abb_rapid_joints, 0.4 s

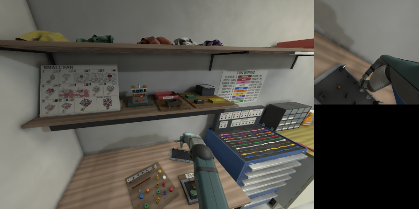R joints 9 67 56 19 0, 815 -102 100, 1 0 -100, 99 -16 1, 1, tips 16 35 124, 16 57 125, 6 45 65. Torso joints 704. Base. Camera 33 169 872, 92 -4 -39, -4 -100 0
MoveAbsJ [8.8,66.7,56.0,19.4,0.1], vmax, fine, tool0;
g_MoveTo 1.3;
Set_thumb [16.0,34.6,124.5];
Set_index [16.0,57.1,125.5];
Set_middle [6.1,44.8,64.9];
Set_torso [703.5];
Set_base [0.0,0.0,0.0];

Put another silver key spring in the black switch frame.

MoveAbsJ [9.2,71.8,50.3,19.6,0.0], vmax, fine, tool0;
g_MoveTo 0.0;
Set_thumb [16.0,41.2,122.8];
Set_index [16.9,50.9,123.5];
Set_middle [6.1,44.7,64.7];
Set_base [0.1,0.0,0.0];
